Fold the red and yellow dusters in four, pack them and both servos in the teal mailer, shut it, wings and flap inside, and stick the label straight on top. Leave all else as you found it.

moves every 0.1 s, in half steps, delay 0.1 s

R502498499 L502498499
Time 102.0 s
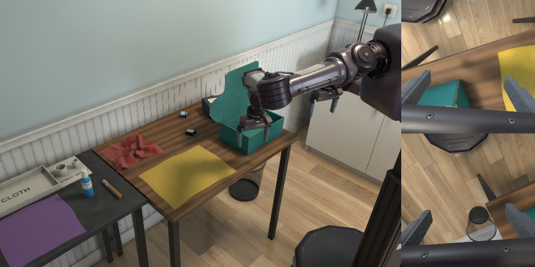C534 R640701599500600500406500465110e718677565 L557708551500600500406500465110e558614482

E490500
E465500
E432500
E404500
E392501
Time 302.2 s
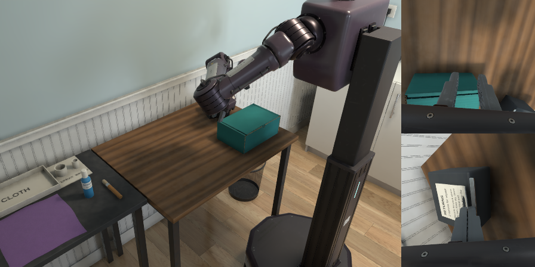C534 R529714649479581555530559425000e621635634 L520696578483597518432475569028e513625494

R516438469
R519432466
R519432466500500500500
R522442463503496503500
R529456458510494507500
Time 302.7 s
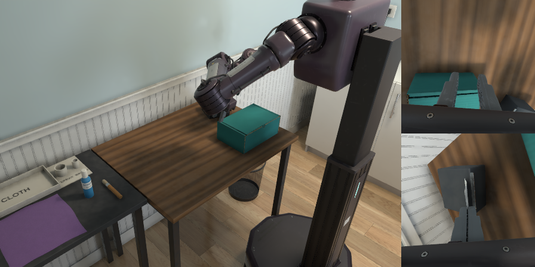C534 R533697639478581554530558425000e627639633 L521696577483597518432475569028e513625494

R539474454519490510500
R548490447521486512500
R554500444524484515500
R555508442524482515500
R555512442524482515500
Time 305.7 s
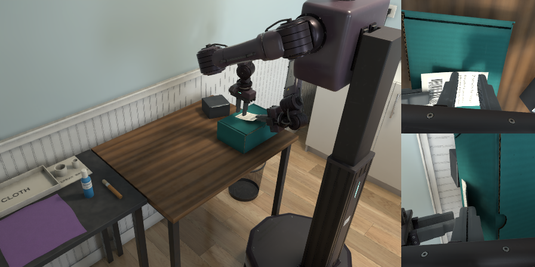C534 R568707600436534569523594475000e613633629 L551705605498600502431497572028e513615544

R504514496 L536528529
R503506497 L517530511
L506528500
R503500497499500499516 L500522497
R501496499 L500514497
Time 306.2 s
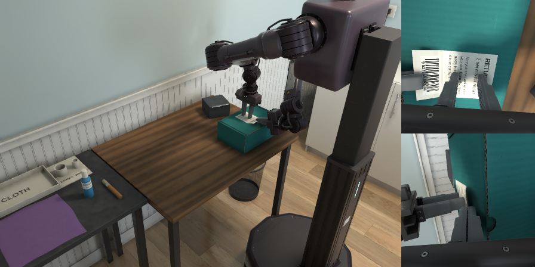C534 R568711600436534569523594475000e612634627 L557713611498600502431497572028e520616554

R501490499
R501488499
R503492497
R501492499
R501492501
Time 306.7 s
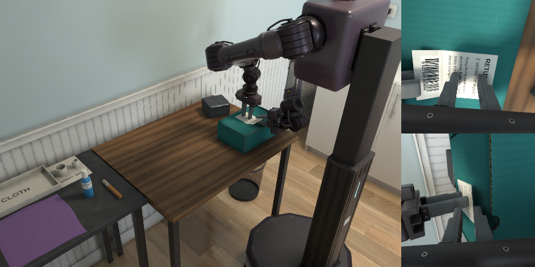C534 R568709600436535569524594475016e613634628 L557713611498600503431496572028e520616553

R504496496
R512498487
R521496478499500499500
R525492474496498496500
R528486471493496493500
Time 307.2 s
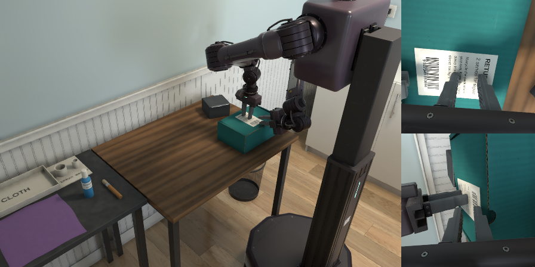C534 R572708596436536568525593474016e614635628 L557713611498600503431496572028e520616553

R533484471491496492534
R554482493488496489500 L503498494
R575478522486494486500 L507486490
R582476548486496486500 L519482480501500501500
R578474558487500488500 L532490470503500503500
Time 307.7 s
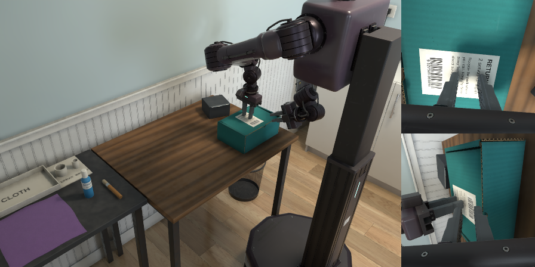C534 R586703596438550560536587465024e621633636 L558712610498600503431496572028e520616553

R571470565490502490500 L530502468503500503500
R562470574490504490500e547430567 L522508477
R557470579491506489500e561430561 L514514483
R554470579491506489500e562432551 L508518489
R538480553e542454529 L503512494
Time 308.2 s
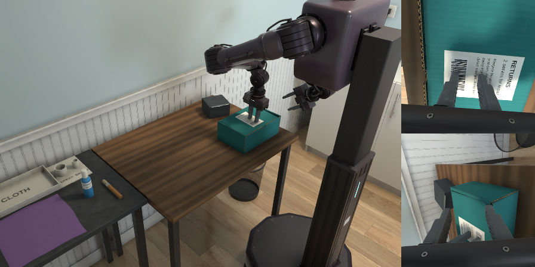C534 R604695616445562555543578455050e633616655 L564713604496600504431494572028e519618551

R516492518e516484510 L503506497
R501500501501502499500e506498503 L503488497
L500462497500500500533
L491446495501500501500e483464503
L487446485e475448501
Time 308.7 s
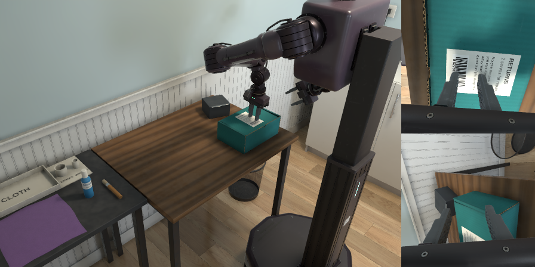C534 R607693621447564555545576453050e639610659 L564708604496600504431494572028e519617551

L472456462e464438485
R500498497 L455464440e455446457
L446470429e452462432
L445472425e456470419
L443472426e461472413
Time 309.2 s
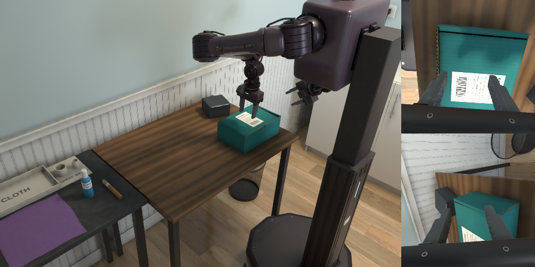C534 R607693621447564555544577453050e639610659 L553698590496600505431494572061e508603542

L445472428e470474410
L465482450e482480438
Le494490480
hold
hold
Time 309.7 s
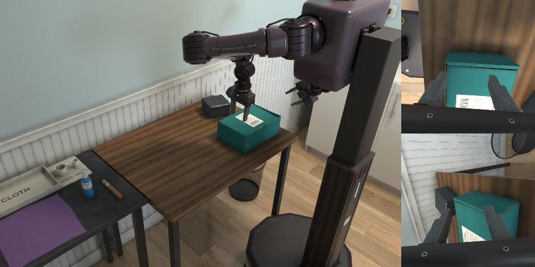C534 R607693621447564556545577454050e639610659 L544693578496600505431494572061e501597524

hold
L500498497
hold
R498498496
hold
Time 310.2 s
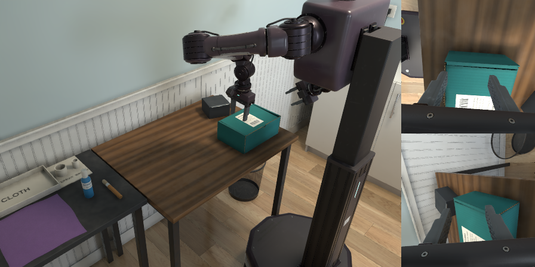C534 R607693621447564556545577454050e639610659 L544693578496600505431494572061e501597524

hold
R501500499
hold
hold
hold
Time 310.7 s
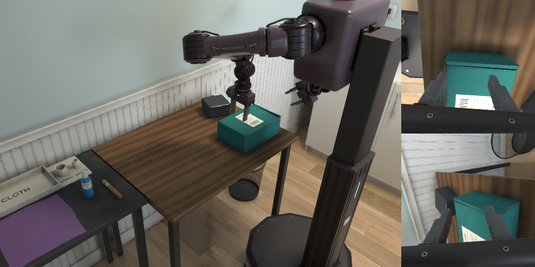C534 R607693621447564556545577454050e639610659 L544693578496600504431494572061e501597524

hold
hold
hold
hold
hold
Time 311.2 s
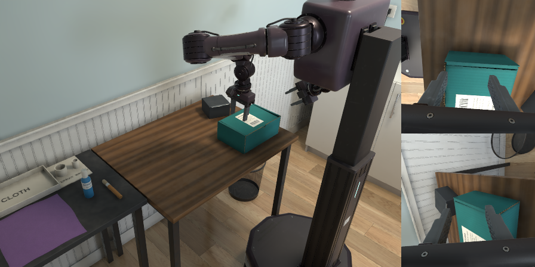C534 R607693621447564556545577454050e639610658 L544693578496600505431494572061e501597524

done
